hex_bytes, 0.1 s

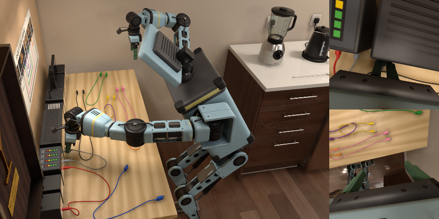R -143 898 1778, 0 100 0, -22 0 98, 110. L -425 1135 1180, -26 97 -5, -22 0 98, 14. Base. Camera 1184, 3 59 80, 100 -5 0

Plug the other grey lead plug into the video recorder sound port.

80080080080080080000081A7FD808800800800FFF800800800
